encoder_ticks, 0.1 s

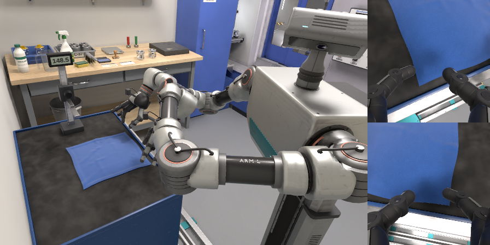R joints 17 47 -5 123 64 -83 84, 586 -362 1040, 51 41 -76, 63 -78 1, 37, tips 0 -28 145, 23 97 134, 0 26 147, -23 97 134. L joints 81 -10 -83 88 -135 98 2, 507 -171 1047, 58 -4 -81, 0 -100 5, 37, tips 0 29 145, 23 -103 129, 0 -26 147, -23 -103 129. Torso joints 767. Base. Camera 510 616 1624, -15 -85 -51, -99 14 7
2245,2580,1996,3448,2775,1100,3005,37,0,-28,145,23,97,134,0,26,147,-23,97,134,2973,1938,1103,3045,513,3160,2073,37,0,29,145,23,-103,129,0,-26,147,-23,-103,129,767,0,0,2048

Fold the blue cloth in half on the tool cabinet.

2235,2577,1982,3443,2740,1098,3026,37,0,-28,144,23,102,129,0,27,147,-23,102,129,2977,1890,1058,2977,519,3161,2094,37,0,28,145,23,-103,129,0,-26,147,-23,-103,129,767,0,0,2048
